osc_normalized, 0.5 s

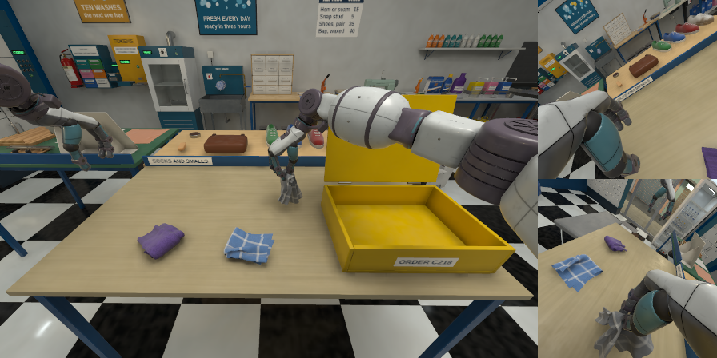R 884 -61 150, 1 -12 -99, -1 99 -12, 0, tips 21 49 154, 34 64 155, 10 64 156. L 800 520 255, 0 0 -100, -100 0 0, 60, tips 21 -18 153, 34 -98 154, 9 -99 154. Base. Head 0 32. Camera 246 -1 521, 85 0 -52, 0 -100 0

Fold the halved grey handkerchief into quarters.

[-0.020, -0.049, 0.027, -0.023, -0.005, 0.001, 1.00, 0.000, 0.000, 0.000, 0.000, 0.000, 0.000, 0.000, 0.000, 0.000, 0.000, 0.000, 0.000, 0.000, 0.000, 0.000, -0.02, 0.000, 0.000, 0.000, 0.000, 0.000, 0.000, 0.000, 0.000, 0.000, 0.000, 0.000, 0.000, 0.000, 0.000]
